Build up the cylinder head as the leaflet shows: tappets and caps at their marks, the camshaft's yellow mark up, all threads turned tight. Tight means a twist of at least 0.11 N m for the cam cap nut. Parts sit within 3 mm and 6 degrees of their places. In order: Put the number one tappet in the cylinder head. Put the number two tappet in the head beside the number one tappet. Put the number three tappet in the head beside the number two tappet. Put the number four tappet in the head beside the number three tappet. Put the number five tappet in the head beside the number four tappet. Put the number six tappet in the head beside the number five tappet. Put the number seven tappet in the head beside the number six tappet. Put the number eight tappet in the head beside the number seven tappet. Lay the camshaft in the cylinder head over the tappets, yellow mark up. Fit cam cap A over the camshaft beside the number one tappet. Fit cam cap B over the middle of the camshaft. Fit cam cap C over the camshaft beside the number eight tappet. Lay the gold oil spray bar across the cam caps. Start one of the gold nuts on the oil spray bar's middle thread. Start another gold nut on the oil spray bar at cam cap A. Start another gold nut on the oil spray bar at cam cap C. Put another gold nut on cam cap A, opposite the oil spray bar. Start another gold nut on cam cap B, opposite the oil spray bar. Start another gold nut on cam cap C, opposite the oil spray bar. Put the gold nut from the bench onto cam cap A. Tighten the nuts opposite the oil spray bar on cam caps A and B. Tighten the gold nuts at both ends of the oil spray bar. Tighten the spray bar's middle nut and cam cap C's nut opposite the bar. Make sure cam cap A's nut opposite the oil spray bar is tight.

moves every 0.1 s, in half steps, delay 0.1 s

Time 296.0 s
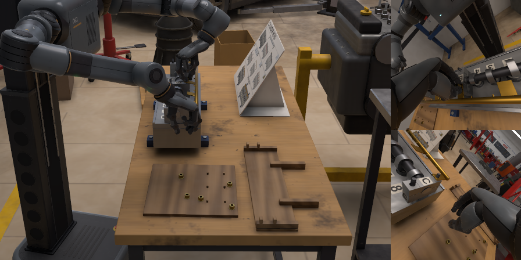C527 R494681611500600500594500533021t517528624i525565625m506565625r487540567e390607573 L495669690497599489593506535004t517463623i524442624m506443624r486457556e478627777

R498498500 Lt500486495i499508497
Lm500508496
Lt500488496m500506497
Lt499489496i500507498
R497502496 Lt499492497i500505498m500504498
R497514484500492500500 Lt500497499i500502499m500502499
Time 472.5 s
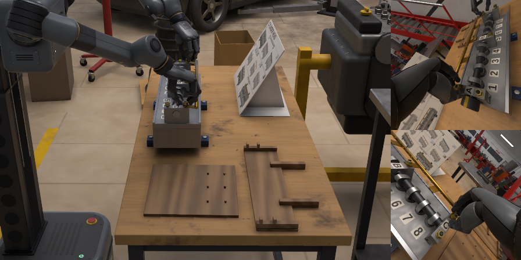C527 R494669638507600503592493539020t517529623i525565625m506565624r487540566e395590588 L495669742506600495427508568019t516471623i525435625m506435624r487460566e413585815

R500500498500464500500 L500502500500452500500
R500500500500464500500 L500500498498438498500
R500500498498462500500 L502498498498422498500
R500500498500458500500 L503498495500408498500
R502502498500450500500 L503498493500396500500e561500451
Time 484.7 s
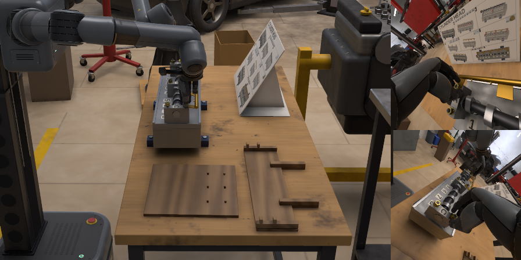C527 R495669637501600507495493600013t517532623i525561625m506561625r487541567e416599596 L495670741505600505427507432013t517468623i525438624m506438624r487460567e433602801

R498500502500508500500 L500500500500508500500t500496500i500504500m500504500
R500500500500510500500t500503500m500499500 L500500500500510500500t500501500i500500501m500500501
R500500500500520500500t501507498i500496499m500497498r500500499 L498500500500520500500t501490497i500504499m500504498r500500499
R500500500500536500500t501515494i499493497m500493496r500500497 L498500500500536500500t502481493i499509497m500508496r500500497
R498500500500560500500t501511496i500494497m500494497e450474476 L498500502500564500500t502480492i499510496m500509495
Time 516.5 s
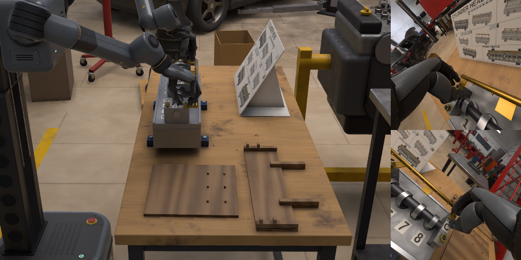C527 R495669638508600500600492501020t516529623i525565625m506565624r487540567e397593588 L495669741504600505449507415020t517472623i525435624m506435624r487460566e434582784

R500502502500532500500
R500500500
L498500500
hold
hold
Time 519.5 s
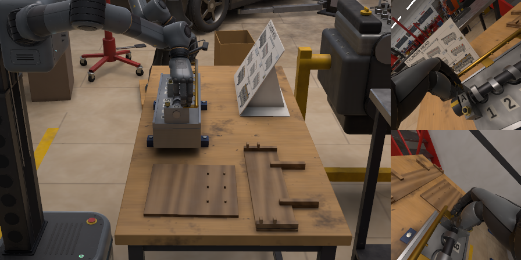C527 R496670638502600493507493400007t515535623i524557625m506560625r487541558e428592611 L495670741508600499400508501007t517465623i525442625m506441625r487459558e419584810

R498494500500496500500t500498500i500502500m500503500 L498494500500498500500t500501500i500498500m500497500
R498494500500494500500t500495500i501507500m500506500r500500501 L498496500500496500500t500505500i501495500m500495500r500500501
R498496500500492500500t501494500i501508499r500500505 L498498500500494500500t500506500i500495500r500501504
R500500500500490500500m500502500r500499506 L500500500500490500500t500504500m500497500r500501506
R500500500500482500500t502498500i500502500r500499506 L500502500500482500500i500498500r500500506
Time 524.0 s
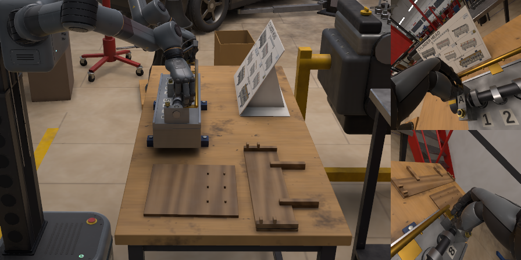C527 R496669638504600493533492406009t513534623i524558624m506561626r487541558e424592606 L495669741508600501404508475009t519466623i525439625m506442625r487459558e423584805

R498496498500492500500t502494500i501508500m500505499r500499505 L498498498500492500500t499507500m500491500r500500505e504492491
R500498500500490500500t503496500i501508500m500503499r500499506 L498500500500490500500t498504500m500494499r500501506
R500500500500484500500t502498501i500504501r500499506 L500500502500482500500t499502500i500499499m500498499r500501506
R500502502500470500500r500500504 L500500502500470500500m500501500r500500504
R500500500500438500500t501500501e455494462 L502500500500442502500e535496450
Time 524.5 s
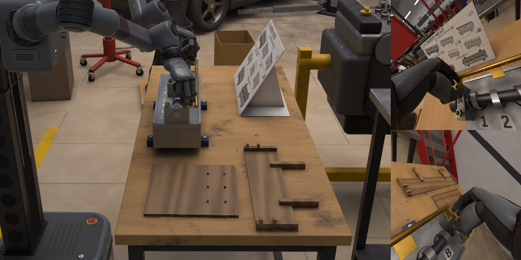C527 R495669638505600493547492412021t516528623i525566625m506565625r487540565e420591603 L495669741508600502409508460020t517471623i525435624m506435624r487460565e426583801

R497500496500410500500i500499500 L504500497500414502500
R495500495502396500500 L501500494500400500500r500500501e551506412
R495502495502394500500r500500501 L501500494500398500500
R497502496500398500500 L504500497500398502500
R498502498500410500500e444500475 L502504502500404502500e535528432
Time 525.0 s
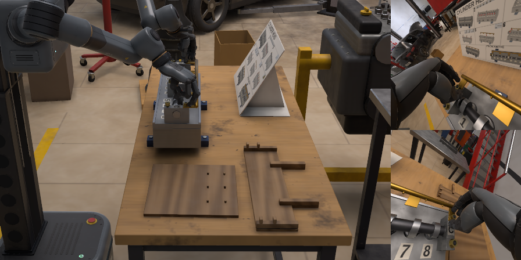C527 R495669637508600498598492484020t517528624i525565625m506565625r487540567e400593589 L496669741503600505473506404020t517471623i525435624m506435624r487460567e438586781

R500500500502446498500 L500504502502440502500
R502496502502482498500
L498500502500498500500
R498498500
Rt500504500i500496500m500497500 Lt500498500i500501500m500503500
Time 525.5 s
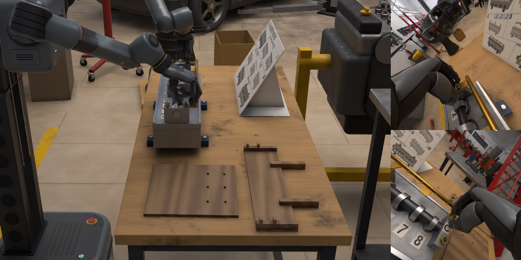C527 R495669638509600500599491508020t517529624i525565625m506565625r487540567e396592587 L495670741501600506500506400020t517471623i525435624m506435624r487460567e440588775

R500502500500502502500t500506500i499494500m500495500 L502500500500504500500t500496500i500504500m500505500
R500504500500506502500t500506500i499494500m500495500 L504502499500506500500m500505500
R500502500500508502500t500506500i499494500m500495500 L502502502500506500500t500497500i500504500m500505500
R500500500500508500500t500506500i499494500m500495500 L500500502500506500500t500497500i500504500m500502500
R500500500500508500500t500500499i500499500m500495500 L500500500500508500500t499497500i500504500m500499500
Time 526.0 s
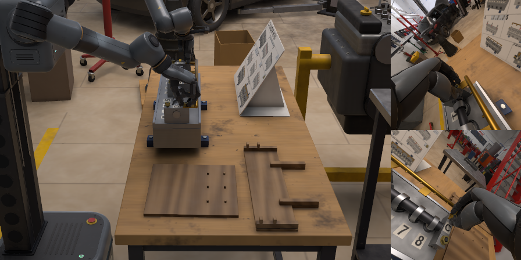C527 R495669638508600500600492503007t516535624i524558626m506559625r487540567e397592587 L496670741501600506495506400010t517467623i525440624m506441625r487460567e440588776

R500502500500510500500t501503499i500498499m500499500 L500500500500512500500t499497500i500504500
R500502500500520500500t502515495i499491497m500495497r500500499 L500500498500522500500t500501500i500504500m500499500
R500500500500532500500t503527490i499484494m500490494r500500497 L498500498500532498500t500502500i500505500
R500498502498544500500t505534484i498480492m500486492 L498500500500542498500t501495499i500502499m500503499
R500500500498550500500t505530487i499483493r500500497 L498500500500550500500t502482494i499507496m500509496r500500498
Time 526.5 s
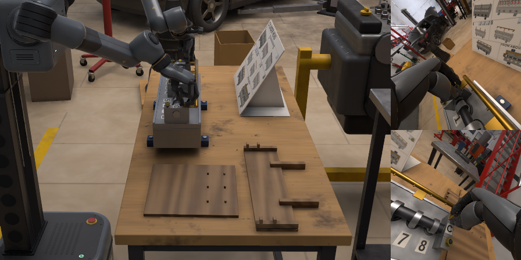C527 R495670638507600498597493478004t514537623i524556625m506558625r487540564e401593589 L496670741503600506471507405008t517466623i524444625m506440625r487460567e438586781

R500500500500552500500t506523491i499487495m500488494r500500497e539492523 L498500498500552500500t503472489i499513494m500513494r500500497e479482535
R500500498500554500500t508523491i499489496r500500497 L496500499500552500500t503470486i499515493m500513493
R500500498500554500500r500500497 L496498501500552500500t503472487i499514494m500513493r500500497
R500500498500554500500t509526490i499488495m500487493r500500497 L495500503500552500500i499510496m500515492r500500497
R500500498500552502500t509528487i499485493m500485492e544494534 L495504505500552500500t501479490m500516492
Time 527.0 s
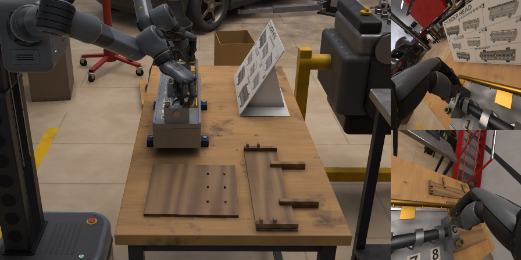C527 R495670638507600495575492434004t513537624i524556625m506558625r487540560e413592596 L496669740506600504428507431000t517457621i524451621m506441624r487460562e432583792

R500500500500552502500t510531485i499483492m500484491r500501498 L497508505500552500500t504478489m500515493r500500497
R500500500500554500500t510533485i499482492r500501498 L497508505502552502500t504478489e470500543
R503500504500554500500i498480492m500487493 L497508505502554502500r500499497e468502543
R504500501498554502500t511530486i498479491r500501499 L499508504500554502500e468504543
R504500499500554502500 L499508504500552502500e468508543
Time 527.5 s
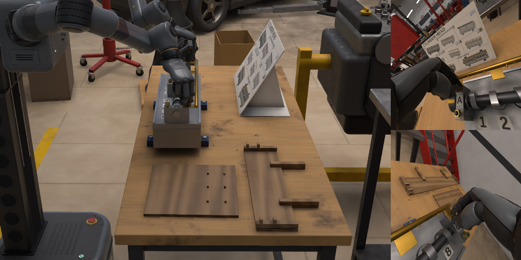C527 R495670639503600493534493406000t513539623i525559626m506549620r487541557e424592606 L495669741508600501404508474000t516456621i524450623m506442625r487459558e423583804

R504500499500552500500 L499508504500552500500r500499499e467510539
R504500499500552500500i498479491m500495497r500501499 L499508504500554500500e468508535
R504500499500554500500 L499508504500554502500i499510495r500499499
R504500499500550500500t512530485 L500508502500550502500m500514492r500499499
R502500500500532500500 L500508502500530500500
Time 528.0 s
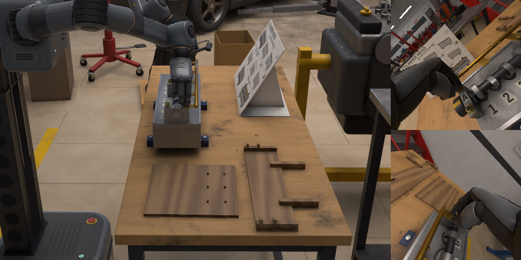C527 R495669639500600493487493401000t517539623i525559626m506550621r486543556e431594615 L495669742508600498403508522000t516456621i524447624m506442625r486457557e415584812

Rt508529486 L502508498500512500500
R499502496
Rt506527487
Rt504521491i499483494m500494497 Lt503480490
R501500496t501507498i499494498m500498499 L502508500t502488494i499507496m500508495r500501502
R503498495t500499500i500501500m500501500 L502506500t501503500i500497499m500499498r500501505
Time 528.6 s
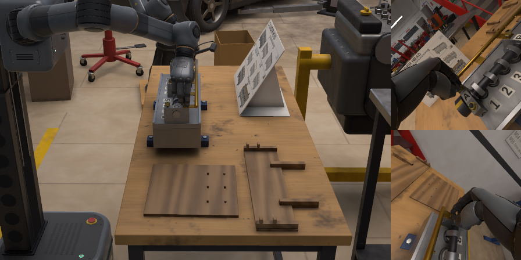C527 R495669639499600493482493402000t518539623i525560626m506550621r486543556e432595615 L495669742508600498404509527000t517456621i524446624m506443624r486457557e415584813

Ri500501500m500502500 Lt500514503i501490501m500493500r500503507
R503496495t501499500i500501500m500504501 L502504500t500516504i501489502m500492501r500502508
R504496497500498500500t501499499i500502499m500504501 L500502502500496502500t499518504i501490502m500492502r500501505
R504496499500496500500t501496499i501505499m500509502r500499502 L502498502500494500500t500508501i500496500m500497500r500500503
R502496500500492500500t500493499m500515503r500499505 L502498500500492500500t500501500
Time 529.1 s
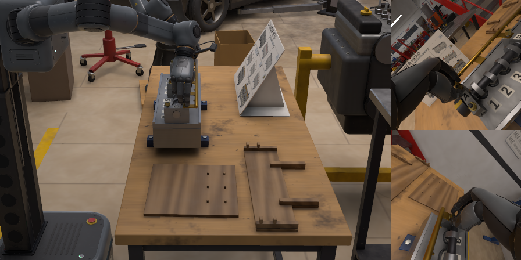C527 R495669638499600493482493402007t518534623i525564626m506553621r486542557e432595615 L495669742508600498404508525023t517474624i525434625m506434625r487460566e415584813

R502498500500488498500t499493500i500503499m500516503r500498507 L502500500500490500500i500501500m500501500
R500500500500482500500t499496501i500500499m500507502r500498506e490490492 L500500498500484500500
R500500502502470500500m500500501r500499505 L498500500500476500500
R498500500502440500500i500499500 L500498500500476500500
R496500499500408500500r500500502e447484440 L500498498500478500500
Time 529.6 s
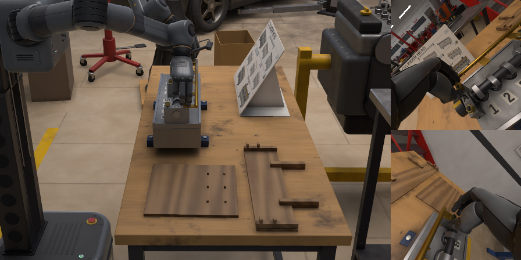C527 R496669639501600493511493401021t517528624i525566625m506565624r487540565e428592610 L495669742508600499401508509020t517472624i525435625m506435625r487460567e417585811

R495500497500394500500 L500500498500478500500
R496500499502392500500r500500501 L500500498500478500500
R496502499502392500500e412502428 L500500500500478500500
R496500499502392500500 L500500498500478500500
R496498499502394500500 L500500498500478500500
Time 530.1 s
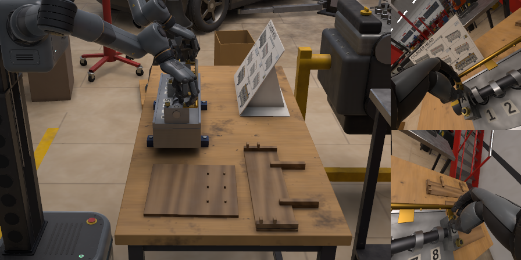C527 R495669638506600496589493456020t517528624i525565625m506565624r487540567e407592592 L495669742508600500401508488020t517472624i525435625m506435625r487460567e420584808

R497500496502400498500 L500500500500478500500
R499500496502412498500e449496480 L502500500500478500500
R499500496502426500500 L502500500502480500500
R502498498502440500500 L502500500502480500500
R502500498502450500500 L500500502500478500500
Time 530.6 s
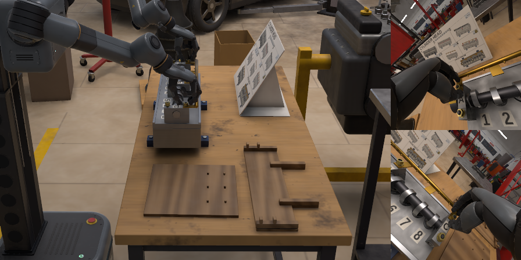C527 R495669638507600502595493530020t517528624i525565625m506565624r487540567e395591587 L495669741508600502406508468020t517472624i525435625m506435625r487460567e424584804

R502500498500458500500 L500500500500478500500
R500500498500462500500 L500500500500478500500
R500500498500464500500 L500500500500478500500
R500500500500464500500 L500500500500478500500
R500500500500462500500 L500500498500480500500e514494477
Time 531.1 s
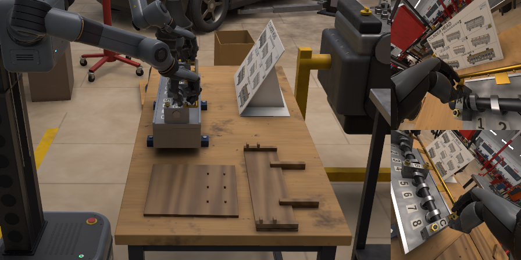C527 R495669637506600504578492562020t517528624i525565625m506565624r487540567e397590589 L495669741507600503414508449020t517472624i525435625m506435625r487460567e428584799

R500500500500458500500 L500500500500480500500
R500500500500448502500 L502500500500478500500
R500500500500438502500 L500500500500478502500
R502500500500422500500e558526523 L502500500500478502500
R502500500500408500500 L502500500500480500500
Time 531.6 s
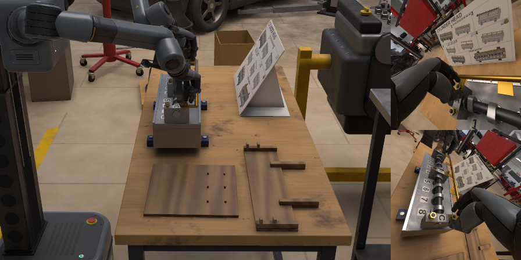C527 R495669637503600506535493594020t517528624i525565625m506565624r487540567e407595591 L495669741506600504426507433020t517472624i525435625m506435625r487460567e431584794

R502498502500398500500 L500500500500480500500
R502500500500392500500e593536567 L500500500500478500500
R504502499500392500500 L500502500500478500500
R504502501498392500500 L500502500500478500500
R502504500496392501500e573526595 L500502500500478500500e510498480
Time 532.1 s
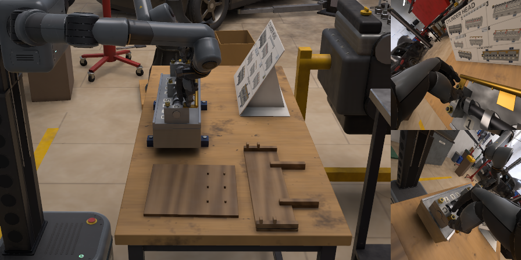C527 R495669637497600507441493580020t517528624i525565625m506565624r487540567e430605609 L495669741505600505442507419020t517472624i525435625m506435625r487460567e434585789

R502504500498398500500 L500500500500480500500
R500500502498436500500 L500500500
R500500500496478501500
hold
hold
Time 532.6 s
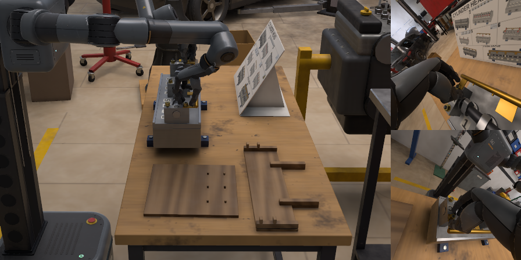C527 R495669638494600504410493543020t517528624i525565625m506565624r487540567e438608621 L495669741505600505449507414020t517472624i525435625m506435625r487460567e435585787

hold
L500500502500498500500
Rt500505500i500495500m500495500 L500500502500500500500t500494500i499505500m500505500
R498504500498504498500 L502502500502504502500
R498504500498506498500t500505500i499495500m500495500 L504504497502506502500t500494500i499506500m500505500
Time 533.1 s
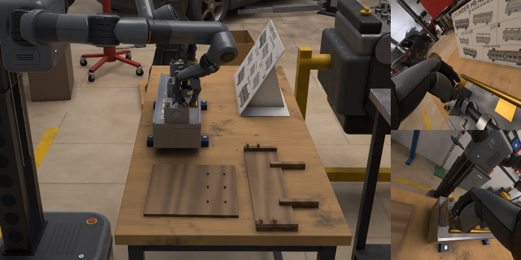C527 R495669638494600503411494544014t517531624i525562625m506561624r487540567e437608620 L495670741504600506448507415013t517468624i525439625m506439625r487460567e435585786

R500502500500506498500t500505500i499494500m500495500 L502502498500506500500t500494500i499506500m500505500
R500502500500508500500t500505500i499494500m500495500 L500500500500506500500t500495500i499506500m500503500
R500502500500508500500t500505500i500499500m500495500 L500500500500508500500t500499500i499506500m500500499
R500502500500516500500t500501499i500500499m500495500 L500502500500516500500t500492497i500504498m500504498
R500504500500526500500t500507498i499493498m500498499 L498502500500526500500t502480492i499509496m500510496r500500498
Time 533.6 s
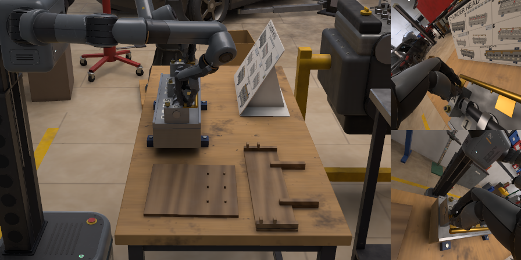C527 R496669638495600503415495552006t517535624i525560625m506555625r487540567e436607618 L496670741505600506441507420006t517465624i524445626m506441625r487460567e434585788

R498504498500538500500t502519493i499486496m500493496r500500498e482490471 L498500500500536500500t503475490i499511495m500512495r500500497
R498502498500548500500t504530487i498481493m500488492r500500497 L498500500500542500500
R500502498502552500500t505533485i498480492m500486491 L498500500498544500500t502476490i499512495m500512494r500500497
R500502498502552500500t506529487i499483493m500486492r500500497 L500500500498544500500t500478491i499511495r500500497e475496536
R500500500500554500500t507524490i499486494m500488493r500500497 L500500500500544500500i499512495m500511495r500500497
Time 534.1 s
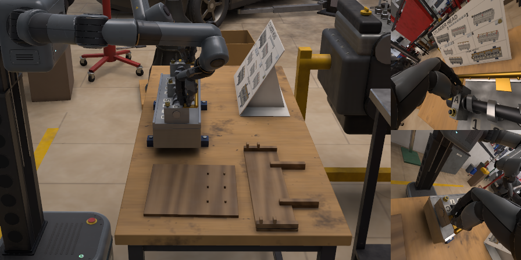C527 R495670637497600505444494583003t513537623i524556625m506556625r487540563e429605608 L495670741506600503415507448002t519462623i524445625m506442624r487460562e429584797

R500500500500554500500t509527488i499485493m500486492r500500497e461480459 L498500502500544500500t500476489i499513494m500512494r500500497
R500500500500554500500t510530487i499483493m500484491r500500497 L497500505500544500500t501474488m500514493r500500497
R498500498500554500500t511531486i498481492r500500497 L497500505500544500500t501471486i499509496m500516492
R496500501500552500500m500492496 L499500504500542500500t500472486r500499498
R496500503500552500500t512528487i498479491r500501498e455478468 L499500504498544500500t498473486m500515492e472502530
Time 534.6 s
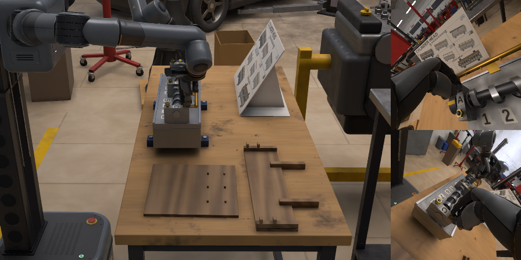C527 R495670637500600506492494599000t512539622i524558626m506547620r487540559e418601597 L495670741508600502401508486000t522458622i524449623m506442625r487460558e422585807

R496500503500552500500 L499500506498544500500t497476488r500499499
R496500503500554498500 L497504507500544502500t499477488i499512494m500517491r500499499
R496502503500554500500t514529486i498480491m500494496r500501499 L498508509500544502500i499513494m500514493r500499499
R496502503500554500500 L498508511498542502500t499480490i499512495m500512495r500499499
R496504503500554500500e461474488 L498508511498542502500m500513494r500499500
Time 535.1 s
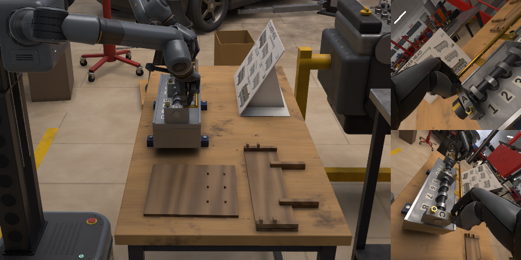C527 R495670637504600506540493591000t516539623i525559626m506545619r487542557e405595590 L495669740508600498404508528000t521455621i524445624m506443623r487458557e415586813

R501502504500554500500t508528486i498477490m500497498r500501499 L498508511500544502500t500479489i499514494e486502511
R503502505500542500500t503528486i498479491 L500508510500534502500t500479489i499516493m500514493
Rt496522489i498478491 Lt500478488
R503502505 L500508512500502502500
Rt495522489
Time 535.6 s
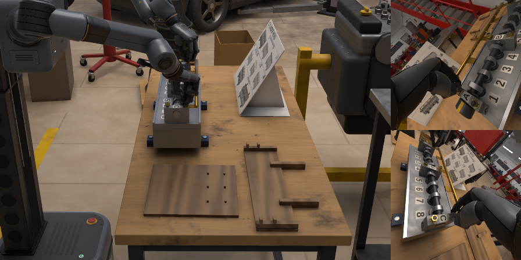C527 R494669636506600505564492576000t523544621i525560626m506545619r486543556e400591589 L495669740507600496414508551000t521454621i524444625m506444624r486457557e414585814

hold
Rt497511495i499488496m500498499 L501506514t499482490i499514493m500512494
R504500507t501500500i500499500m500499500 L503506514t498496497i500505497m500504497r500501504
Rt500499500i500501500m500501500 L503504516t496512502i501494500m500495500r500503507
R502498508t500499500i500502500m500503500 L503502516t496518503i501492500m500491501r500501506
R501496506t499499500i500502500m500504501 L503500514t494521504m500491502r500500506
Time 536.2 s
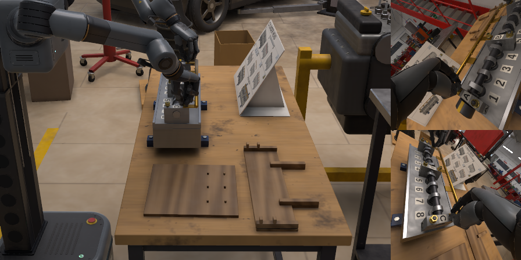C527 R495669637505600505565492576000t524541622i525562626m506544618r486543556e400591589 L495669740507600496414508551000t522455620i525440624m506442623r487460562e413585814

R501494506t499499499i500503499m500505501 L504500507500494500500t494519503r500500504
R502494508500494498500t496490501i501506499m500518505r500499504 L502498502500492500500t498507501m500499500
R500498502498490498500t494488501i500504499m500522506r500499505 L500498500500492500500t500499500
R499500496498486500500t493487501i500501499m500522505r500499505 L499500496500488500500
R501502494500480502500t496495501m500513504r500499506 L501502496500480500500t501497500
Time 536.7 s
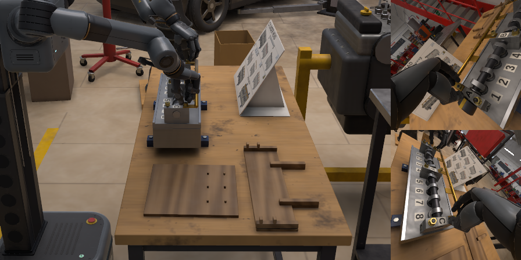C527 R495669638506600505561493579018t520530623i525567625m506562623r487542560e401591589 L495668742507600497411508545022t516474624i525435624m506435624r487460567e413586815

R502502498500472500500t498500501m500501502r500499505 L501500496500462500500
R500500500500466500500i500499500m500496500r500499504 L500502498500434502500e527504482
R500498500500460500500t500502500m500495499 L502500498500414500500
R502500498500454500500r500500501 L502500498500406500500e554492446
R502502500500450502500m500499500 L502500498502402500500
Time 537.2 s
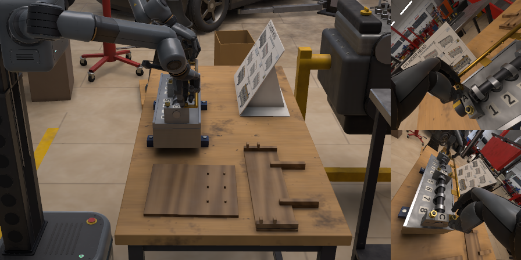C527 R494668637504600506534493594021t517528624i525565625m506566624r487540566e408595592 L495669741507600500401507492020t517472624i525435624m506435624r487460567e422587808

R504500501500448502500 L504500497502400500500e563492418
R504500501500446500500 L502502500502400500500
R502500502500446500500 L500500502502402502500
R500500502498446500500e548514537 L500500500502402502500e546512417
R500500502498446500500 L502500500502400502500
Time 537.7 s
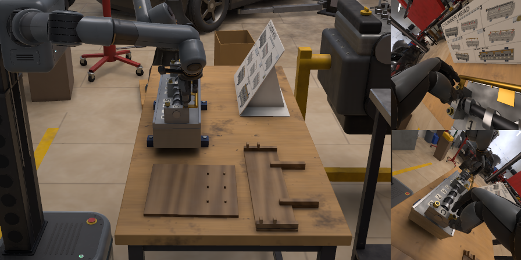C527 R495669637500600507484493599020t517529624i525565625m506565625r487540566e420601599 L496669741504600505447507415020t517472624i525435624m506435624r487460567e436588787

R502502500498446500500 L502502500500400502500e533518422
R502504500498446500500 L500506500500402502500e522498410
R500502502500460502500 L502500500500424500500e512486420
R500502500500482502500 L502496498500464500500
R498500498 L498498500500492500500
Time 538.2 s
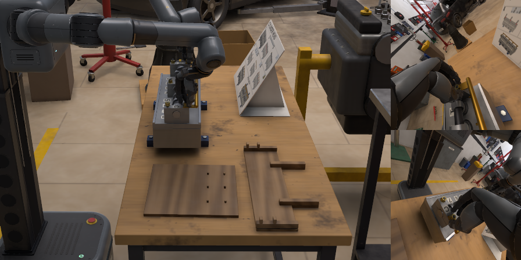C527 R495669637497600506444493583020t517529624i525565625m506565625r487540566e429605608 L496670741498600506525506403020t517472624i525435624m506435624r487460567e441588768

hold
hold
L500500500500500500500
Rt500502500i500497500m500497500 Lt500496500i500502500m500502500
R500502500500502500500t500505500i500495500m500495500 L502502500500504500500t500494500i500504500m500505500
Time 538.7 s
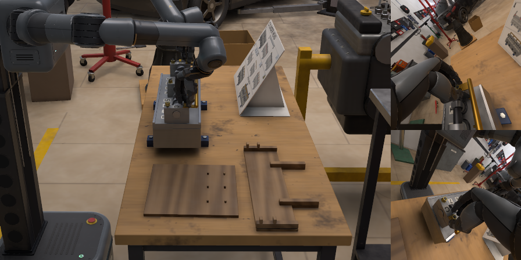C527 R495669637497600506444493582020t517529624i525565625m506565625r487540566e429605608 L496670741498600506526507404020t517472624i525435624m506435624r487460567e441588769

R500504502500506500500m500495500 L502502500500508500500t500494500i500504500
R500502502500508500500t500505500i500495500m500495500 L500502502500508500500t500494500i500505500m500505500
R500500500500508500500t500504500i500495500m500495500 L500500500500508500500t500495500i500505500m500505500
R500500500500508498500t500499500i500497500m500495500 L500500500500508500500t500499500i500505500m500505500
R500500500500510500500i500500499m500495500 L500500500500510500500i500505500m500500499
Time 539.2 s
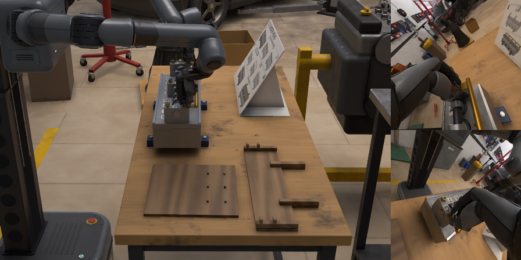C527 R495670637497600506448494585008t517534624i525559625m506557625r487540566e428604607 L496670741499600507519507402007t517465624i524442625m506441625r487460567e441588769

R500500500500520500500t500502499i500498499m500499499 L500500500500520500500t500500499i499505500m500499499
R500500500500532500500t501515496i499492498m500495497r500500499e477486476 L500502498500532500500t500490497i500503499m500504498
R498500498500544500500t502524492i499487496m500491495r500500497 L498500498500540500500t502480494i500506497m500510497r500500497
R498498498500550500500t503520493i499488496m500492496 L496500499500544500500t502477492i499508496m500511496e486476521
R496500499500552500500t505522492i499486495m500492496r500500497 L496500501500546500500t502476490i499510495m500512494r500500497
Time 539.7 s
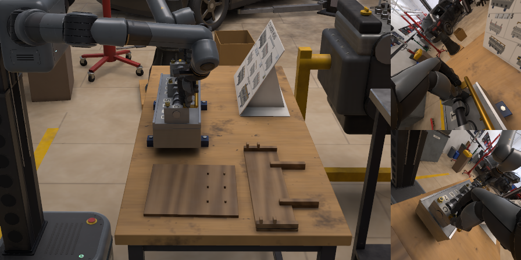C527 R496670637499600506475494597003t514536623i524558625m506554624r487540564e421601600 L496670741500600507493507400003t518463624i524445624m506442625r487460565e439584773

R496500501500552498500t507524490i499484494m500490495r500500497 L496500501500548500500t502475489i499510495m500514493r500500497
R496500501500554498500t508527488i499483493m500488494 L496500503500548500500t501473487i499510496m500516492r500500497
R496500501500554500500t509530486i499483492m500486492r500500497e456476474 L496500503500546500500t500471486i499510496m500518491r500500497
R498500500500554500500 L496500503500546500500t498473487r500500497
R498500500500552500500i499484493r500501497 L496502503498548500500t495478489i499512494m500517491
